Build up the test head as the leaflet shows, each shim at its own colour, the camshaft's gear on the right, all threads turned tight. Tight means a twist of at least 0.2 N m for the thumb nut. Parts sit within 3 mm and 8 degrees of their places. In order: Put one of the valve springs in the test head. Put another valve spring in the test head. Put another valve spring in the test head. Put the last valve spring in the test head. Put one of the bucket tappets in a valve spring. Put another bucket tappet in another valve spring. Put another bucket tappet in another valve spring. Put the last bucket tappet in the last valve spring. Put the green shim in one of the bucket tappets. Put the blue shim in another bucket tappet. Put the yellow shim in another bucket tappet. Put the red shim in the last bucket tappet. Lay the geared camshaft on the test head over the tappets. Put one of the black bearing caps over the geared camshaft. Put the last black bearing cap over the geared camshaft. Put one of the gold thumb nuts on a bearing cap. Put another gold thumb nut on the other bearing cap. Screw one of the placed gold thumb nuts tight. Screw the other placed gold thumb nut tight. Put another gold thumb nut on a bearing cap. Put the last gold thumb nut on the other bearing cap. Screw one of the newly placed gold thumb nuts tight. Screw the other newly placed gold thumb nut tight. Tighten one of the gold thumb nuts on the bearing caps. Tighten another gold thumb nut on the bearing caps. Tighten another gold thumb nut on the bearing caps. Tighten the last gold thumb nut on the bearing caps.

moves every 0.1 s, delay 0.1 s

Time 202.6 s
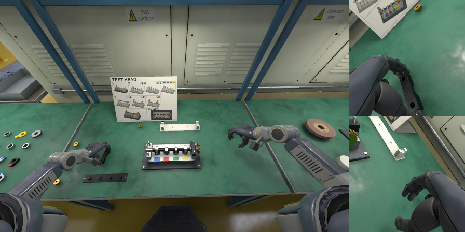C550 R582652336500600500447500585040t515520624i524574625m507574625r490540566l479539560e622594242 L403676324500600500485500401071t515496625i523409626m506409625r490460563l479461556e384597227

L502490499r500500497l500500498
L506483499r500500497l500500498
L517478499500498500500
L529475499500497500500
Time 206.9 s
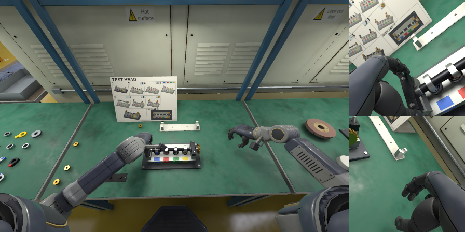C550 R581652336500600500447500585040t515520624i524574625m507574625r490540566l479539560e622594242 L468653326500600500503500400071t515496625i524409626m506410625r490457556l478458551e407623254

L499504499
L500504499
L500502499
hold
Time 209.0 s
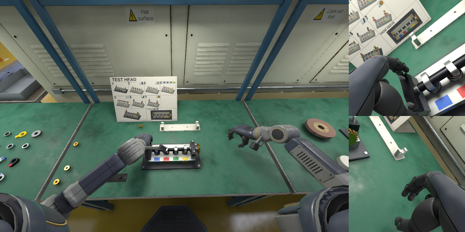C550 R581652336500600500447500585040t515520624i524574625m507574625r490540566l479539560e622594242 L468655326500600500503500400086t515504624i524403625m506403625r490461564l479461559e407623253

L499490499500498500500t500488500i500511500m500512500
L499480500500495500500t500488500i500512500m500512500
L498473504500492500500t500489500i500511500m500512500
L496471508500488500500t500496500i500501500m500502500
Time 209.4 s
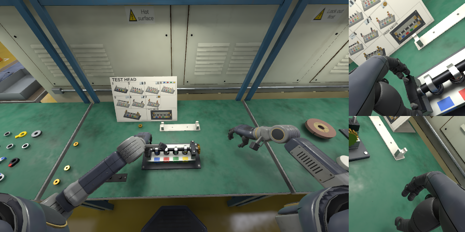C550 R581652336500600500447500585040t515520624i524574625m507574625r490540566l479539560e622594242 L468651326500600500506500400067t515494625i524413626m506413625r490460566l478461559e409624255

L493477514500487500500t500491500i500504500m500504500r500500497l501500498e510496527
L490485521500487500500t500496500i500505500m500505500r499500500l501500500e505493527
L485496530500485500500t500497500i500506500m500505500r500500501l500500501e505493524
L482505536500483500500t500497500i500505500m500505500e506493522
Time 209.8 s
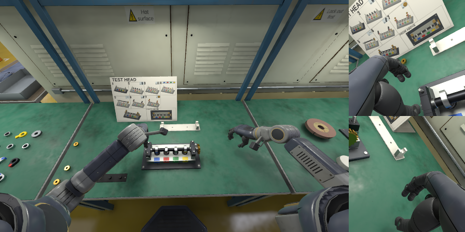C550 R581652336500600500447500585040t515520624i524574625m507574625r490540566l479539560e622594242 L465641334500600500527500404050t515486625i524420626m506421625r490460565l479461559e413622268

L481513540501481500500i500505500m500504500e507493521
L482519540501480500500t500496500
L482524539500480500500m500502500l500500499
L482526538501480500500t500491499i499505499m500505499r500500498l501500498
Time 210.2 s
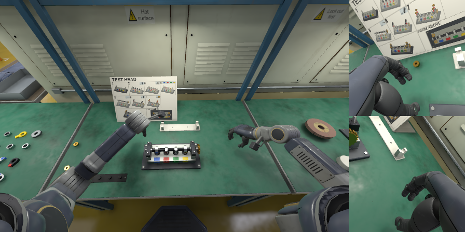C550 R581652336500600500447500585040t515520624i524574625m507574625r490540566l479539560e622594242 L458646349500600499550499414043t515483625i524425626m506425625r490460566l478461560e416620275

L482528536501479500500t500499500i500500499m500501500r499500500l501500500
L483529536501480500500i500499500m500499500r500500501e516488525
L484529534501481501500r500500501l500500501
L484528532501481501500
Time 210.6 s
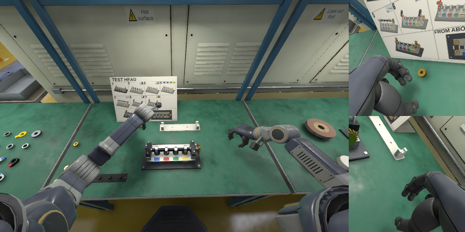C550 R581652336500600500447500585040t515520624i524574625m507574625r490540566l479539560e622594242 L449660368500600499576499436039t515480624i524426625m506426625r490460566l479461560e425615288

L487523525501485500500
L491516517501489500500
L495508508
hold
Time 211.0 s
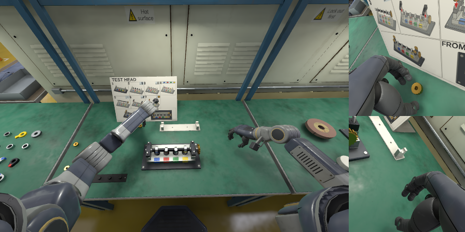C550 R581652336500600500447500585040t515520624i524574625m507574625r490540566l479539560e622594241 L445669377500600499588500453040t515481625i524426625m506426625r490460566l479461560e432611294

L499499499501500500500
hold
L499500499
L497505500
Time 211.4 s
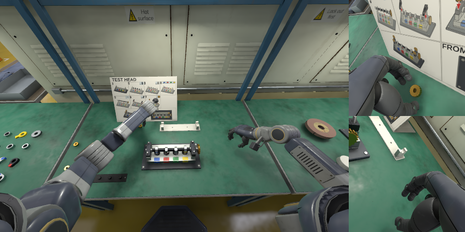C550 R581652336500600500447500585040t515520624i524574625m507574625r490540566l479539560e622594242 L445669378500600500588500453040t515481625i524426625m506426625r490460566l479461560e432611294

L495510501
L496512501
L498512500
L498511499
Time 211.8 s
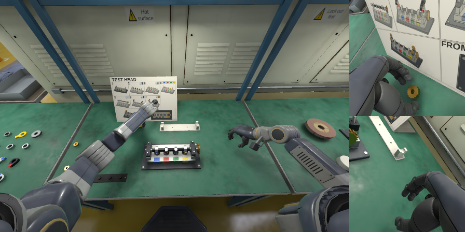C550 R581652336500600500447500585040t515520624i524574625m507574625r490540566l479539560e622594242 L444673378500600500588500453040t515481625i524426625m506426625r490460566l479461560e433612294

L498508499t500496500i500503500m500503500
L499504499t500489500i500511500m500511500
Lt500495499i500502500m500501500r500500499
L500500499t500498500i500502500m500501500
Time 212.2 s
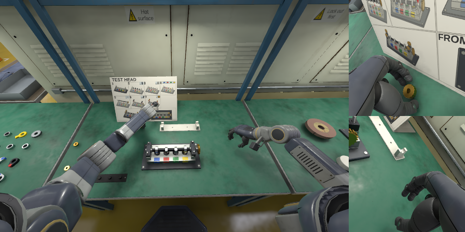C550 R581652336500600500447500585040t515520624i524574625m507574625r490540566l479539560e622594242 L443677378500600500588500453031t515476625i524430625m506430625r490460566l479461560e434612294

Lt500498500i500502500m500502500
Lt500493499i500505499m500505499l500500499
Lt501487497i499507498m500507498r500500497l500500497
Lt501484495i499509498m500508497l501500497
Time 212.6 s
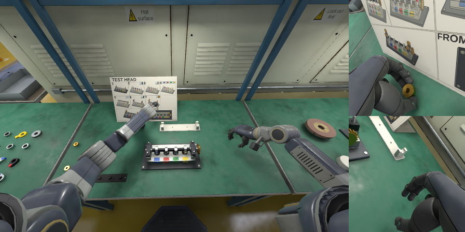C550 R581652336500600500447500585040t515520624i524574625m507574625r490540566l479539560e622594242 L443677378500600500588500453021t515471624i524435625m506434625r490460565l479461559e434612294

Lr500500497
L499498499m500508498r500500497l501499498
L499496499l500500498
L501491498500501500500r500500497l500500498
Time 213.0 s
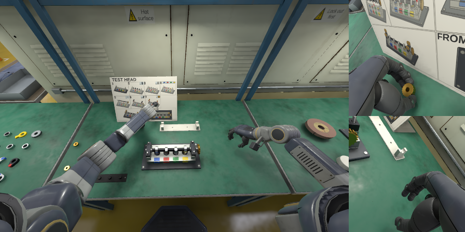C550 R581652336500600500447500585040t515520624i524574625m507574625r490540566l479539560e622594241 L443676378500600500588500453019t515469624i524436625m506434625r490460561l479460556e434612294

L503485496500502500500r500500497l500500498
L512482489500506500500
L522482482500511500500r500499498l500499498e489507490
L531482476500515500500e489509488
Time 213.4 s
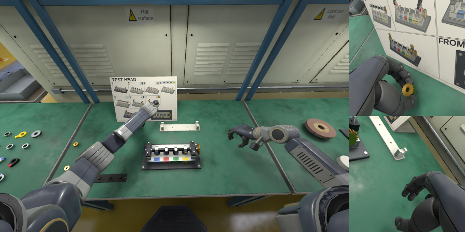C550 R581652336500600500447500585040t515520624i524574625m507574625r490540566l479539560e622594241 L448670375500600500585500447019t515469624i524436625m506435625r490460558l479460553e430614291

L537482472500517500500e493510487
L540482470500517500500r500499499l500499499e497509489
L540483470499517499500e499507491
L540484470499517499500e501506493
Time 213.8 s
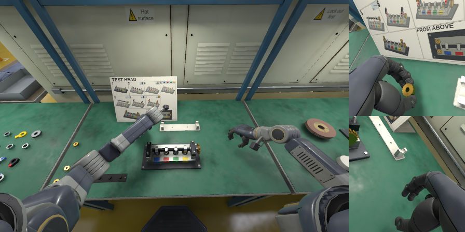C550 R581652336500600500447500585040t515520624i524574625m507574625r490540566l479539560e622594242 L464662364500600501569501428019t515469624i524436625m506435625r490459557l478459552e428618286

L539484470500517500500r499499499e502504496
L540485470500518500500
L540485470500518500500
L540486470499517500500
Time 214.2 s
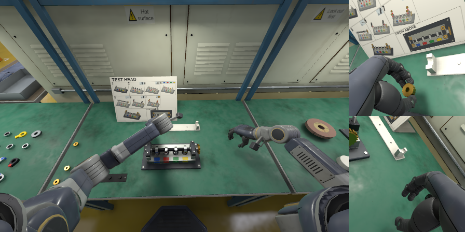C550 R581652336500600500447500585040t515520624i524574625m507574625r490540566l479539560e622594242 L482656352500600500547500412019t515469624i524436625m506435625r490458556l478458551e430620285

L540486470499517500500e509498506
L541486469500518499500e510497507
L541487470500518499500e512497508
L540488469500517500500e516496509
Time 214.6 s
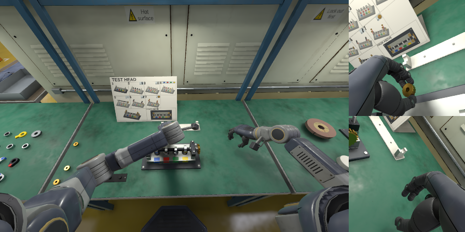C550 R581652336500600500447500585040t515520624i524574625m507574625r490540566l479539560e622594242 L500650339500600500523500403019t515469624i524436625m506435625r490458556l478458551e435619287

L540488470500517500500e518495510
L540490470500517499500e519495509
L537492472500516499500e519495508
L529496477500513500500
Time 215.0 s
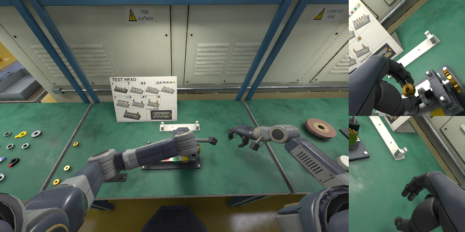C550 R581652336500600500447500585040t515520624i524574625m507574625r490540566l479539560e622594242 L516646328500600500500500400019t515469624i524436625m506435625r490458556l478458551e441617291

L520501484500509500500
L509502491
hold
L499499499
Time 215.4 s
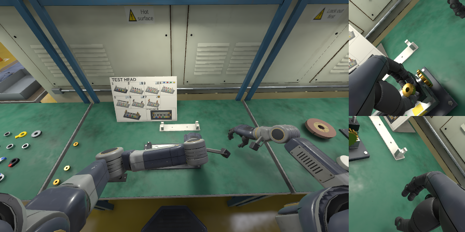C550 R581652336500600500447500585040t515520624i524574625m507574625r490540566l479539560e622594242 L525646321500600500486500401019t515469624i524436625m506435625r490458556l478458551e446616292

L499499500500501499500t502487496m499508496r500499499
hold
L499500499500500500500
hold
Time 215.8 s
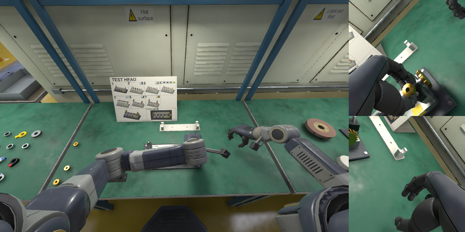C550 R581652336500600500447500585040t515520624i524574625m507574625r490540566l479539560e622594242 L525646321500600500485500401019t516470624i524436625m505436624r490457556l478458551e445617292

L499501499
L499503498
L499505498m500506498
L499505499
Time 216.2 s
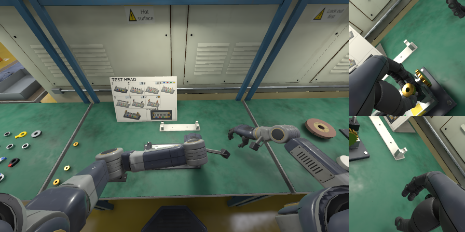C550 R581652336500600500447500585040t515520624i524574625m507574625r490540566l479539560e622594242 L525647320500600500486500401019t516470624i524436625m505436624r490457556l478458551e445617291

L499505499
L500505499
L499504499
hold
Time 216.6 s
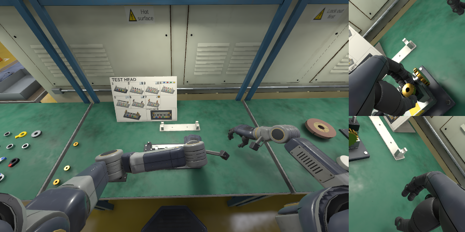C550 R581652336500600500447500585040t515520624i524574625m507574625r490540566l479539560e622594242 L526649320500600500486500401019t516470624i524436625m505436624r490457556l478458551e445618290

L499500499t500487496
hold
hold
R495495498500493500500t500501500 Lt500490497i499505498m501505498
R490491497500484500500t500506499i500497500m500498500r500500499l500500499 Lt500497500i500502500m500501500
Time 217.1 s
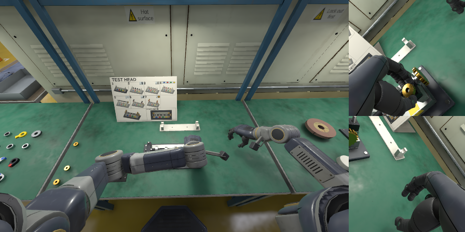C550 R581652336500600500447500585040t515520624i524574625m507574625r490540566l479539560e622594242 L525650320500600500486500401019t516470624i524436625m505436624r490457556l478458551e445618290

R484490495500476500500t500501500i500498500r500501500 Lt500501500i500499500m500499500
R479491494500471500500t500507499i500497499m500497499r500500499 L499498499
R476491494500469500500t500498500i500499500m500499500r500500501e501495524 L498491499500499500500t500501500i500498500m500498500
R476492493500469500500i500500501m500500501l500500501e500494527 L495484499500498500500t500502500i500497500m500497500
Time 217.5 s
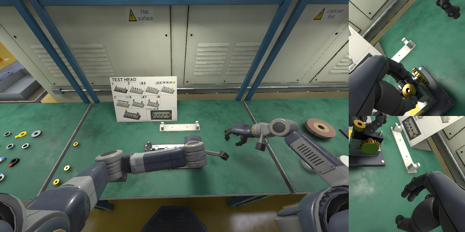C550 R575649334500600500422500563034t515523624i524572625m506572625r490540566l478539559e622593247 L525650321500600500486500401022t516472624i524435625m506434625r490457556l478458551e445618290

R475493493500469500500i500501501m500501501e498495528 L485483498500495500500t500508500i500491500m500493500r500501502l500501502
R475495493500468500500e495497531 L473487497500492500500r500502506l500501504
R475495493500468500500t500500501e493497533 L460491496500489500500t499506500m500495500r500501504l500501503e478505491
R475495493500468500500r500500499e492496534 L452495496500488500500r500503504l501501505e472508485
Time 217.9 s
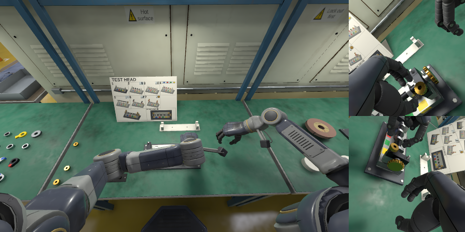C550 R565646331500600500402500520036t515521624i524572626m507572625r490540567l478539560e621590259 L519643320500600500493500400035t516478624i524427625m506428625r490459558l478459553e443618290

R474496493500469500500e490495535 L448499496500487500500r500502503e469511479
R475496493500469500500e487495535 L447501496499486500500r500501503l501501503e469511474
R475496493500469500500e485494536 L447502495499486501500r500500502e470510471
R475497493500469500500e482494536 L447504495500486501500r500500502l500500501e470508469
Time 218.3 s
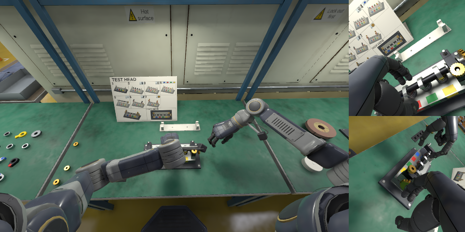C550 R554644329500600500404500473036t515522625i524572626m507572625r490540566l478539560e617588274 L498642318501600500513500401040t515480624i524426625m506426625r490461563l479461558e430622281

R475498492500468500500e479495536 L447505496500486501500m501500500l500500501e470506467
R475498493500468500500e477494535 L447505496500486501500r500499501e471503466
R475498493500469500500e474494534 L448506496500486500500r500499501e471499466
R475499493500469499500e472494532 L448506496500486500500r500499501e471495467
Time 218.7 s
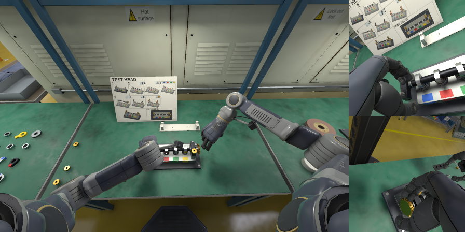C550 R544643326500600500427500431036t515522625i524572626m506572625r490540566l478539560e609586289 L476644317500600500533500406040t515481624i524426625m506426625r490461565l478461559e417625266

R475499493500469500500e469495531 L447507496500486501500
R475500493500469500500e468495528 L447507496500487501500
R476501493500469500500e467495525 L448507496499487500500
R478503493500471500500e466497522 L448507496500486500500
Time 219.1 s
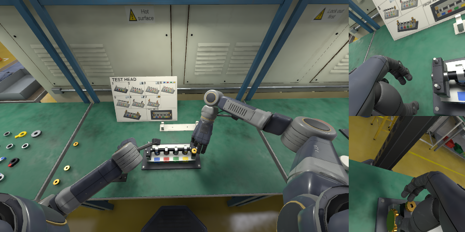C550 R533643323500600500467500406036t515522625i524572626m506572625r490540566l478539560e596583302 L453647315500600500551500414040t515481624i524426625m507426625r490460566l478461559e404622251

R484505494500477500500e474498515 L448508496500486501500
R491507496500484500500 L449508496500486501500
R497508498501492500500 L450508496500486500500
R500509499 L450509496500486500500
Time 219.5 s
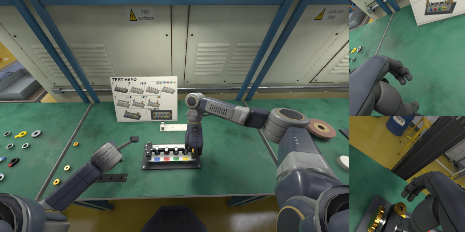C550 R526645321500600500502500400036t515522625i524572626m506572625r490540566l478539560e585582309 L431651314500600500568500427040t515481624i524426625m507426625r490460566l478461559e397616237

R500508499500500500500 L450509496500486501500
R500507499 L449509495500486501500e490485484
L449510496500486500500e485480490
L449510496500486500500e491486491
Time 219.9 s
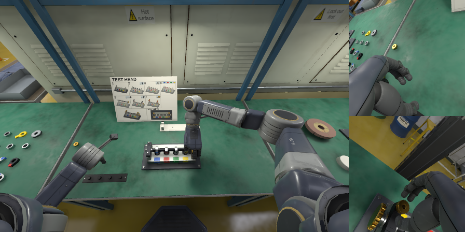C550 R526650321500600500504500400036t515522625i524572626m506572625r490540566l478539560e583584309 L406656312500600500583500445040t515481624i524426625m507426625r490460566l478461559e393609225

L450510496500487500500e498495492
L450510496500487501500e500499495
L451510496500486501500e500500499
L451511496501486501500e499499502
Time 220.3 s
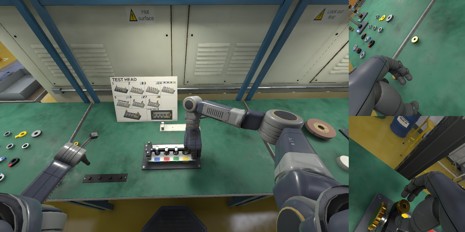C550 R526649321500600500504500400036t515522625i524572626m506572625r490540566l478539560e584584309 L384661310500600499593500463040t515481624i524426625m507426625r490460566l478461559e392608223

R501500499 L453513496501487500500e498500505
L456513496500488500500e498501508
L466511497500490501500e499501509
L478509498500493501500
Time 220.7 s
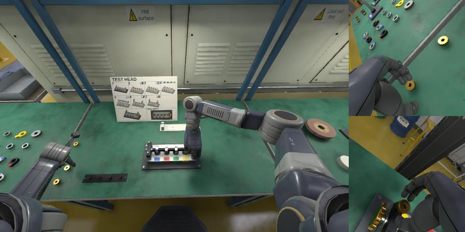C550 R526649321500600500504500400036t515522625i524572626m506572625r490540566l478539560e584584309 L365666309501600500598499480040t515481624i524426625m507426625r490460566l478461559e392607224

L490505498
hold
L501499499
hold
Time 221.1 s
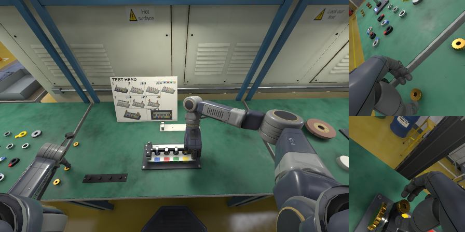C550 R526650321500600500504500400036t515522625i524572626m506572625r490540566l478539560e584584309 L359669308500600500599500486040t515481624i524426625m507426625r490460566l478461559e392608226

hold
hold
L502499500
R502500500
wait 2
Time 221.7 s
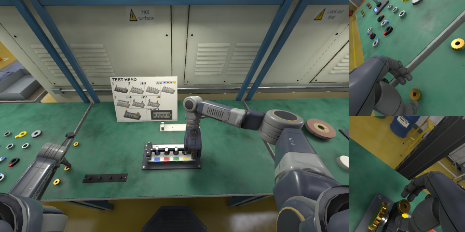C550 R526650321500600500504500400036t515522625i524572626m506572625r490540566l478539560e584584309 L359669309500600500599500486040t515481624i524426625m507426625r490460566l478461559e392608226

hold
Rt500502500i500498500m500498500 L501504497
L502510496
L502512497
L501511498
